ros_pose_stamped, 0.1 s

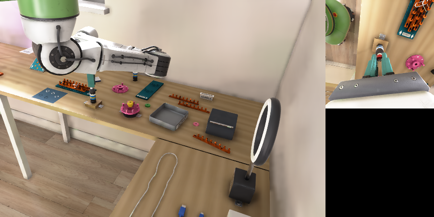R 607 264 121, 0 0 -100, 70 72 0, 16. Base. Camera 7 -635 684, 66 51 -55, 64 -76 7
pose: {position: {x: 0.6070, y: 0.2638, z: 0.1209}, orientation: {x: -0.377, y: -0.926, z: 0.002, w: 0.001}}
gripper: {position: 0.0159}
base: {forward: 0.0000, left: 0.0000, turn_left: 0.000}

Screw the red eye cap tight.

pose: {position: {x: 0.6073, y: 0.2639, z: 0.1206}, orientation: {x: -0.409, y: -0.912, z: 0.001, w: 0.001}}
gripper: {position: 0.0309}
